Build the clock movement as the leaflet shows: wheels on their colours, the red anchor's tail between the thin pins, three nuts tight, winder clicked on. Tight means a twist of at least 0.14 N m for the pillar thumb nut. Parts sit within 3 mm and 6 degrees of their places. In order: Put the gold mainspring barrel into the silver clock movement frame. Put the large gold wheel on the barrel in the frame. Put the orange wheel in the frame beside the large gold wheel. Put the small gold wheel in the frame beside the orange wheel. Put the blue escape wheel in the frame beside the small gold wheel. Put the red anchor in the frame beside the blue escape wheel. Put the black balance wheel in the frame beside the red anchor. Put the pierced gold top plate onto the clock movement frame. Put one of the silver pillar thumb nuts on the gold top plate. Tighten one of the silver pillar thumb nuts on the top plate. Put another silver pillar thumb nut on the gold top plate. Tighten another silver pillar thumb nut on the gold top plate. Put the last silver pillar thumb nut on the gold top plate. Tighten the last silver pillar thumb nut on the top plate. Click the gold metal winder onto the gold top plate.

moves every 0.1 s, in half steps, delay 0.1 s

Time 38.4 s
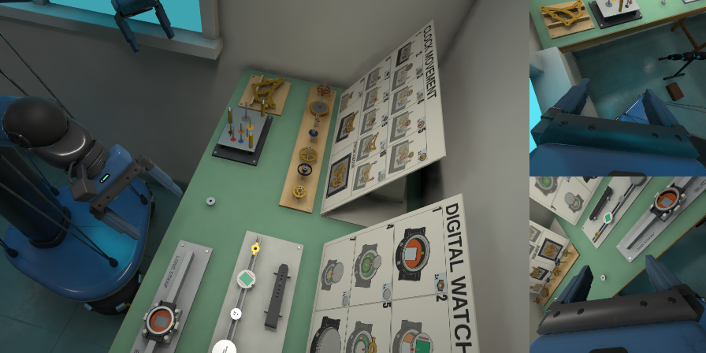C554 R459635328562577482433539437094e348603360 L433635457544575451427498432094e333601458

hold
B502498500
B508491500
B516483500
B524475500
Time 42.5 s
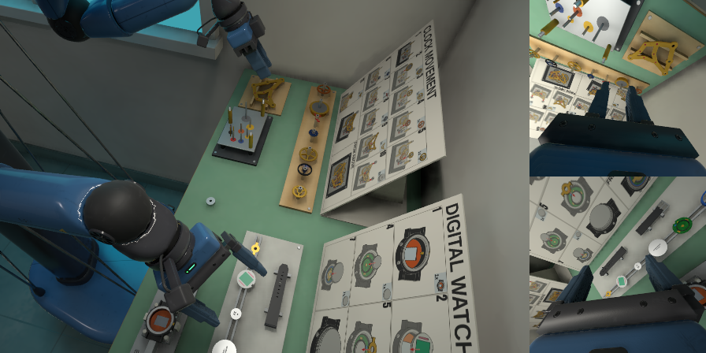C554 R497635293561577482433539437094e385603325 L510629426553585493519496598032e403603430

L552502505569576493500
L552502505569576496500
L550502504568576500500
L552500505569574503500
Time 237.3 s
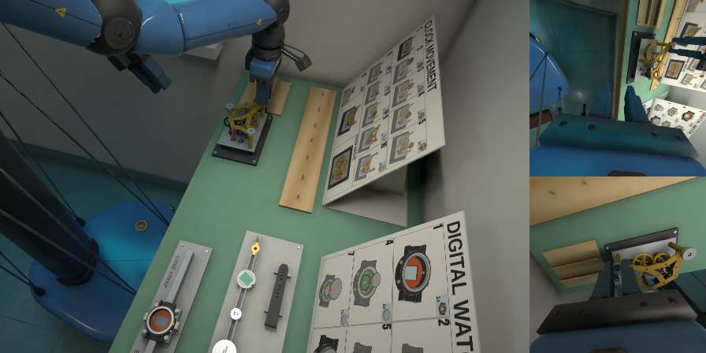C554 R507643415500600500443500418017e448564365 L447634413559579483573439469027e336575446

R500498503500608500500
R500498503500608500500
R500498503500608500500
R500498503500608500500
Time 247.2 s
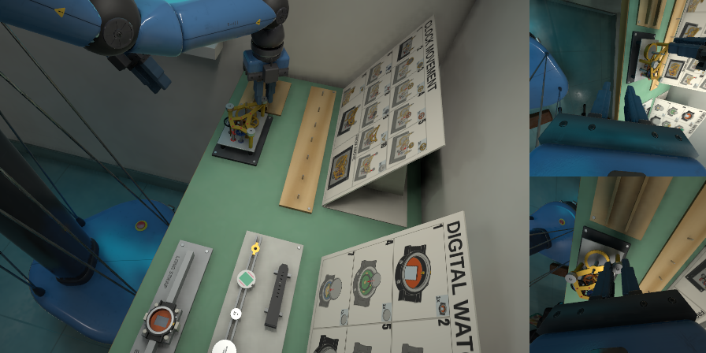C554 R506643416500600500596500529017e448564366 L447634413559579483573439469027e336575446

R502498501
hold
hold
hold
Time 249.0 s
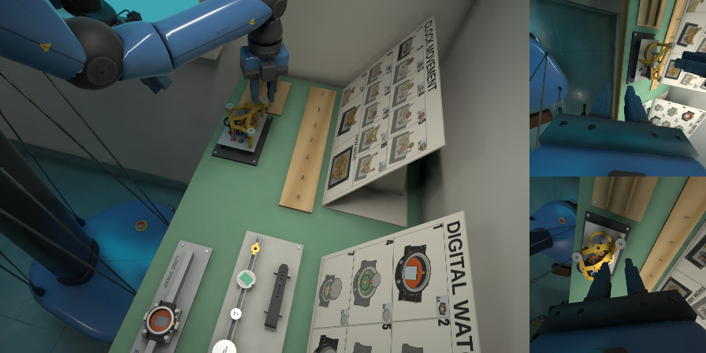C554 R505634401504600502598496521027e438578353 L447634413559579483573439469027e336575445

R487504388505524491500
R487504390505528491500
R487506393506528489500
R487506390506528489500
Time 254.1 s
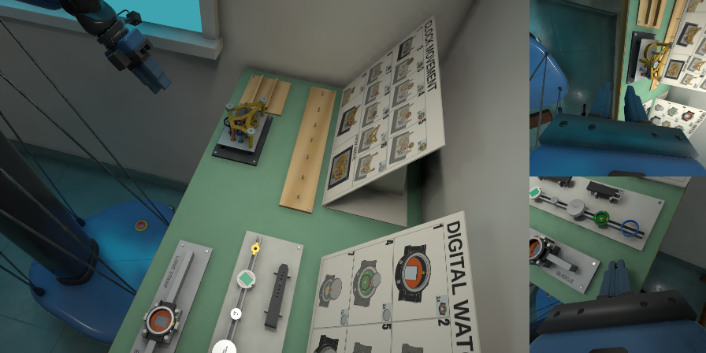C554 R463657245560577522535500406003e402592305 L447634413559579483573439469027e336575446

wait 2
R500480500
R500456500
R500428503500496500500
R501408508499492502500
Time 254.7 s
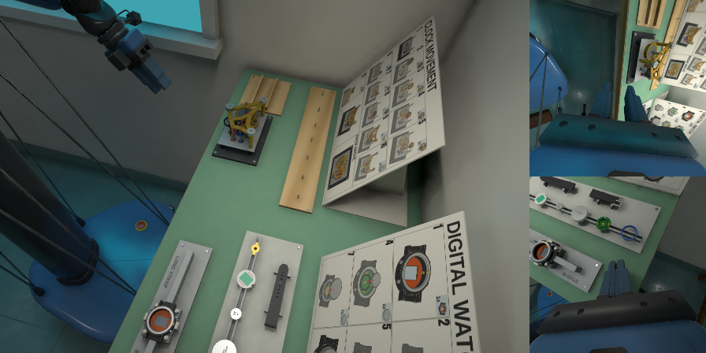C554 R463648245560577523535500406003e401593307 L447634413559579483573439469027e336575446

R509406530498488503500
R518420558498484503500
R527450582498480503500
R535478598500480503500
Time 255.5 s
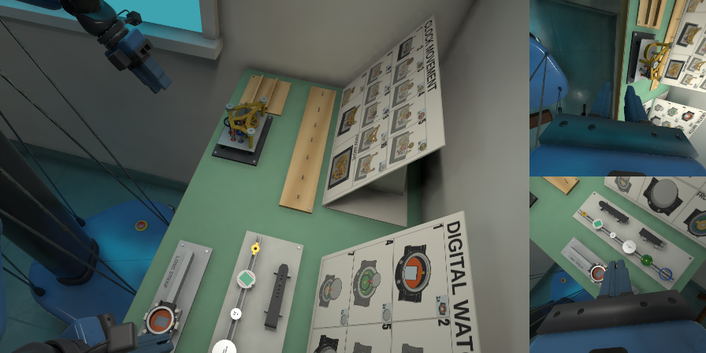C554 R474631280548581533558499418003e396594322 L447634413559579483573439469027e336575446

R535500604502482501500
R535500604500480500500
R534500606500480500500
R533500607502482501500
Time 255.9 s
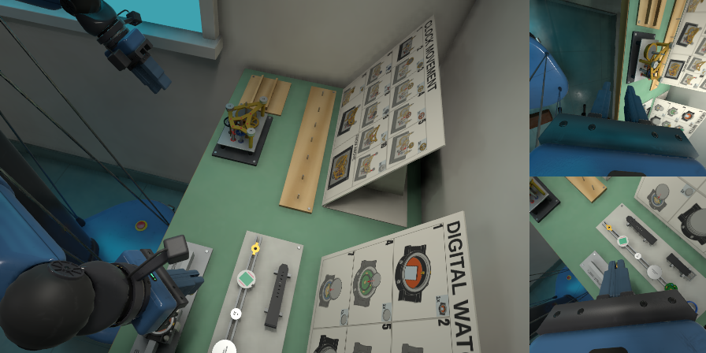C554 R483631305541582540570499428003e392594325 L447634413559579483573439469027e336575446

R530500608503482500500
R527500608503480500500
R524500608503480500500
R523500610503482500500
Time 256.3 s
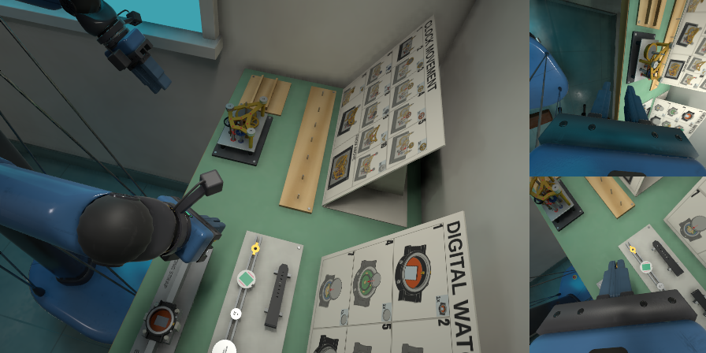C554 R488631326536582545578500438003e392594324 L447634413559579483573439469027e336575446

R522500611503482500500
R520498610504482498500
R517498610504482498500
R515500611504480498500
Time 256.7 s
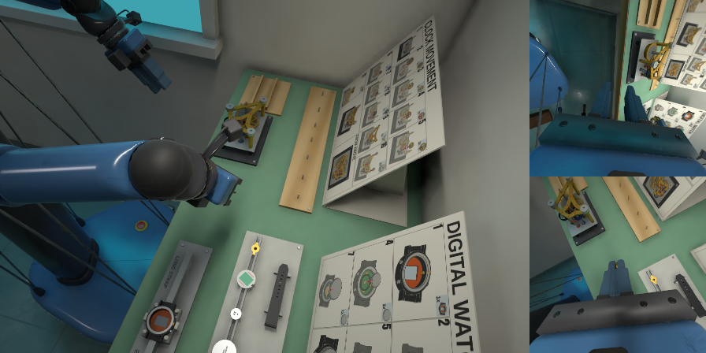C554 R492631350530581551586501449003e395594322 L447634413559579483573439469027e336575446

R512500611504480498500
R509498611504482498500
R509498611504482498500
R508498613504482498500
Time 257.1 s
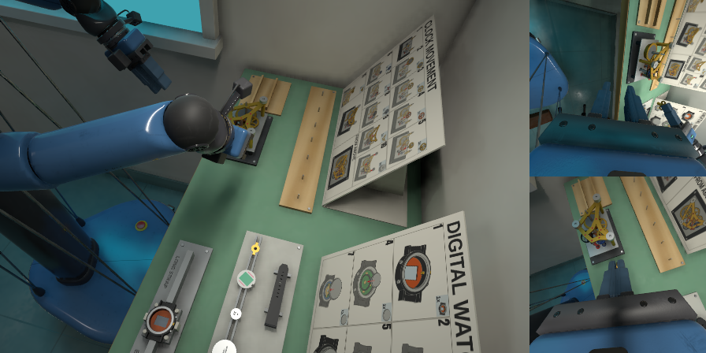C554 R494631374523580556592501462003e403594324 L447634413559579483573439469027e336575446

R506498612505482497500
R506500612505484497500
R507500610504488498500
R508498606504490498500
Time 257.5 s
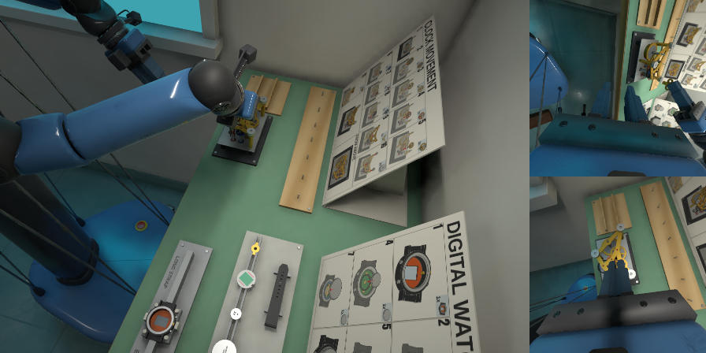C554 R496631401517577561596500473003e413592330 L447634413559579483573439469027e336575446

R506498589
R505500568
R503508541
R501512518
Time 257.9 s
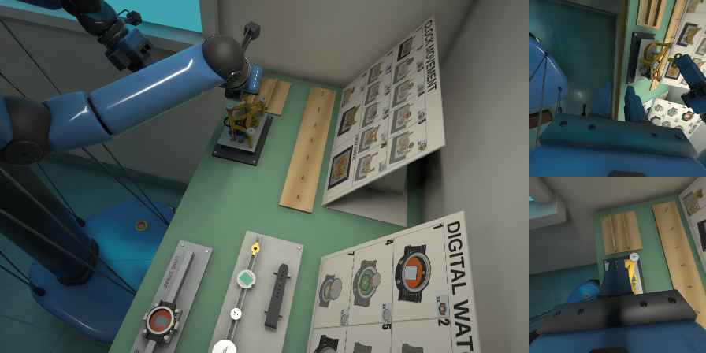C554 R497632414516577562597500475003e419590336 L447634413559579483573439469027e336575446

R499512504
hold
R500502500
hold
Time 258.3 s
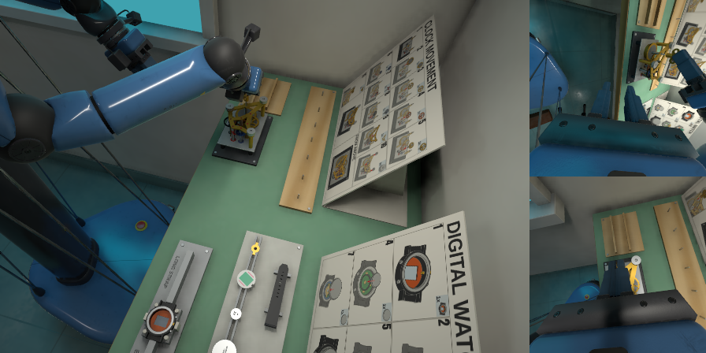C554 R496633414517577562597500475003e419590336 L447634413559579483573439469027e336575446

hold
hold
hold
R500504500
R500510500
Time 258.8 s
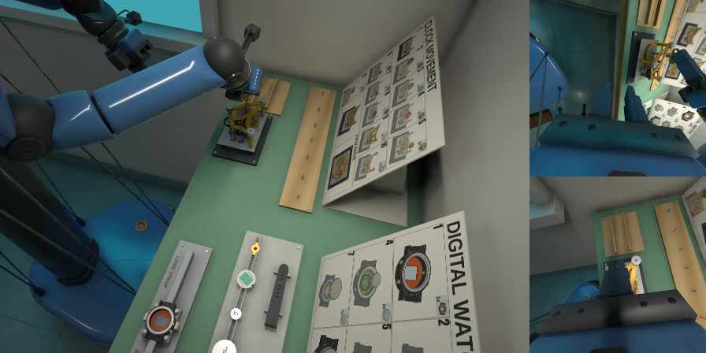C554 R496634414516577562597500475003e419590336 L447634413559579483573439469027e336575446

R500512500
R500512500
R500512500
R500512500
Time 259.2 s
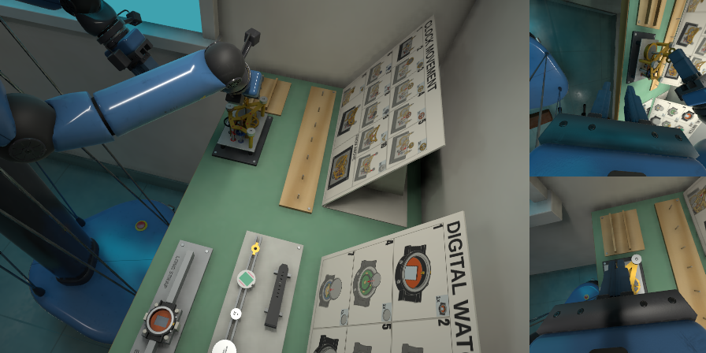C554 R496637414516577562597500475003e419590336 L447634413559579483573439469027e336575446

R500506500
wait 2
R500510500
R500514500
R500518500
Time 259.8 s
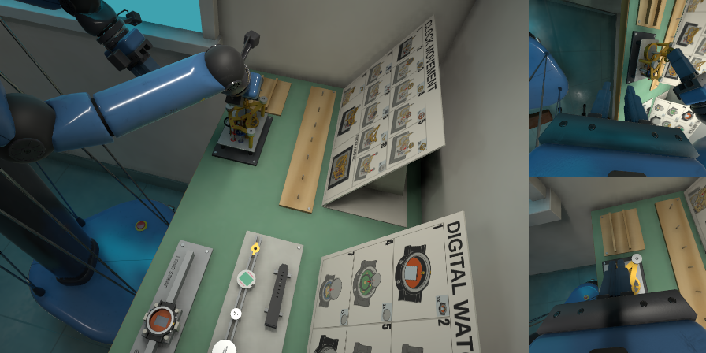C554 R496637414517576563597499475003e419590336 L446634413559579483573439469027e336575446

R500522500
R500524500
R500522500
R502514501
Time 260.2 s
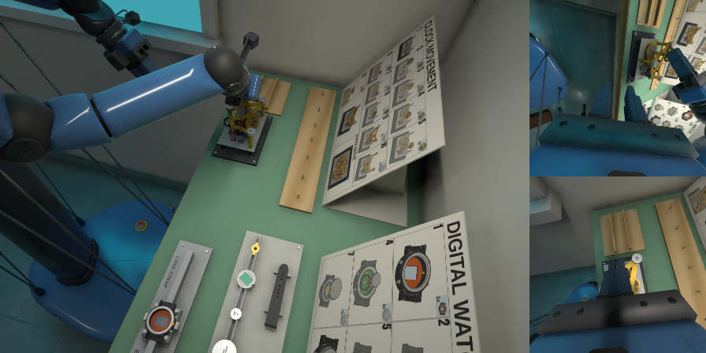C554 R496637414517576563597499475003e419590336 L446634413559579483573439469027e336575446

R500508500
R500502500
R502498501
R502494501
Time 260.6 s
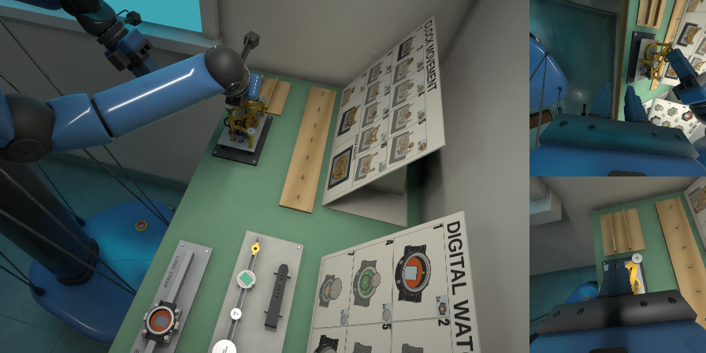C554 R496637414517576563597500475003e419590336 L447634413559579483573439469027e336575446

hold
R502492501
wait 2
R502496501
R502498501500500500515
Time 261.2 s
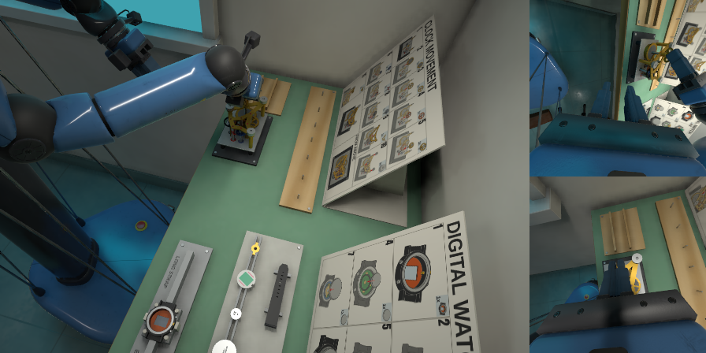C554 R496637414516577562597500475003e419590336 L447634413559579483573439469027e336575446

hold
hold
hold
hold
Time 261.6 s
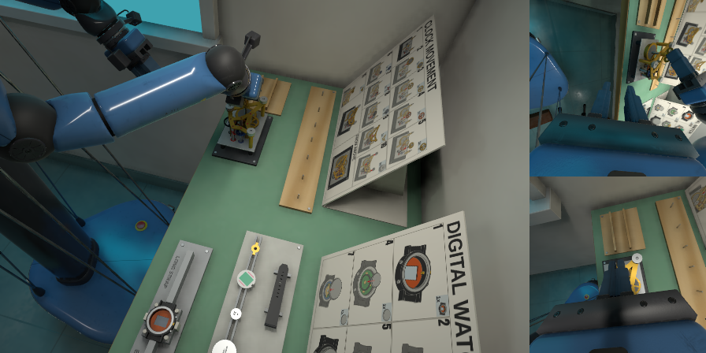C554 R497637415516577562597500475017e419590336 L447634413559579483573439469027e336575446

hold
hold
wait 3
R498502499
hold
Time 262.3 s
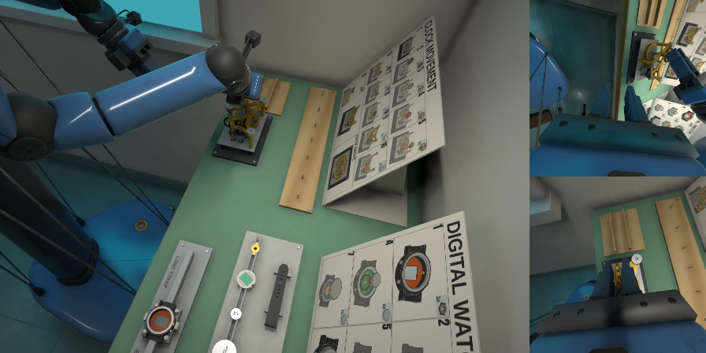C554 R497637414516577562597500475018e419590336 L447634413559579483573439469027e336575446

R498500499
hold
hold
R498482499500500500540
R495464491500500500540
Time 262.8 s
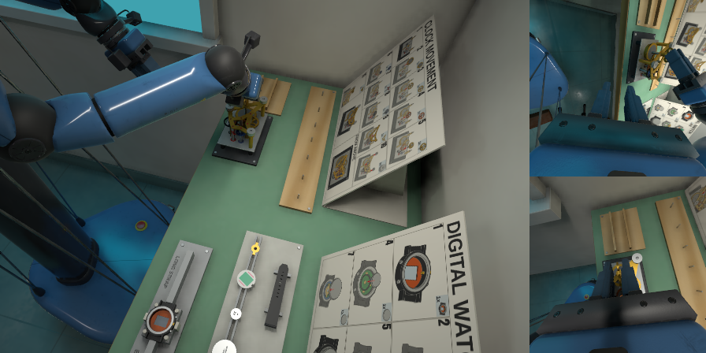C554 R496636414516577562597500475018e419590336 L447634413559579483573439469027e336575446

R473460463500498500540
R452464434500500500540
R442466419500500500540
R439470416500500500532
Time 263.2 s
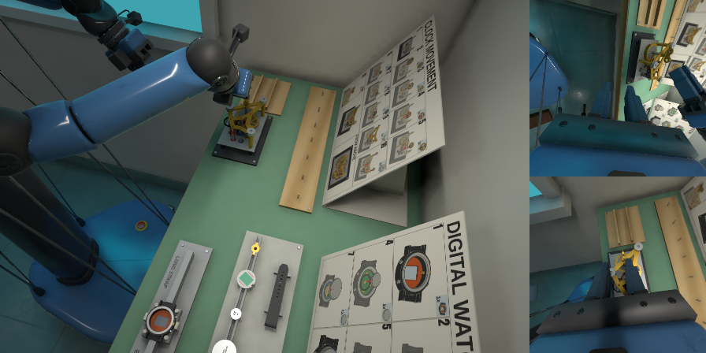C554 R488627402516577562597500475042e408593328 L447634413559579483573439469027e336575446

R439472416
R443474420
R452478434
R463484450
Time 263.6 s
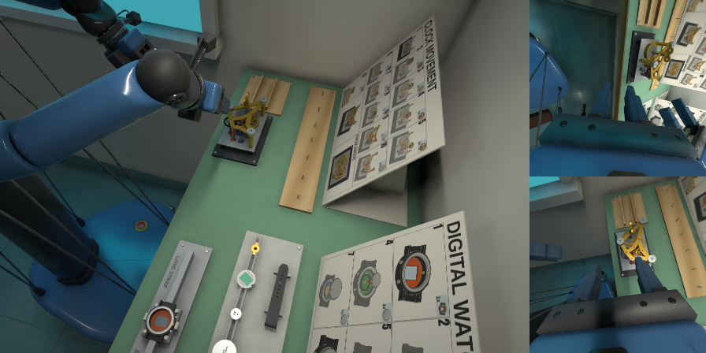C554 R475621384517577562597500475059e393594321 L447634413559579483573439469027e336575445

R474490465
R485492478
R491496488
hold
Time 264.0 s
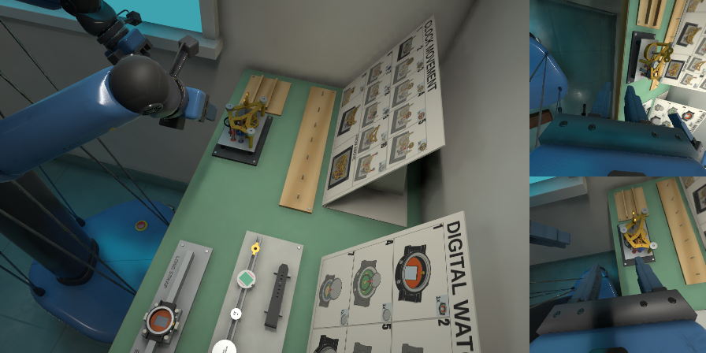C554 R472620379516577562597500475059e388594320 L447634413559579483573439469027e336575446

R498500499
hold
hold
hold
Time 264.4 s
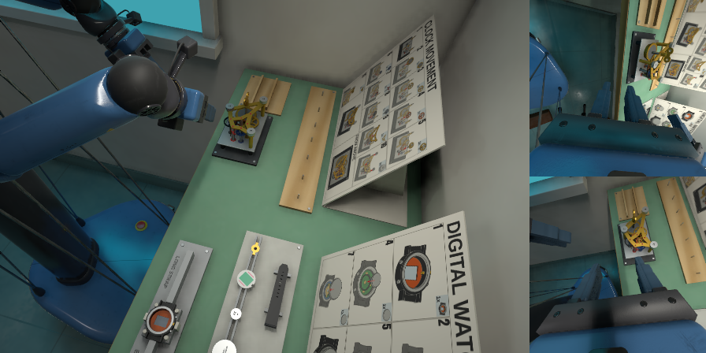C554 R471620379516577562597500475059e388594320 L447634413559579483573439469027e336575446

hold
hold
hold
hold
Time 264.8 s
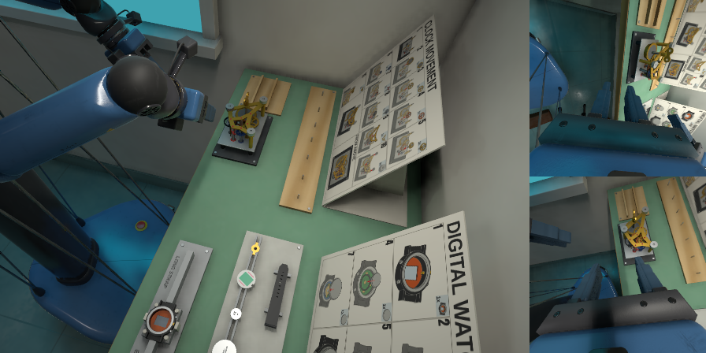C554 R471620379516577562597500475059e388594320 L447634413559579483573439469027e336575446

done
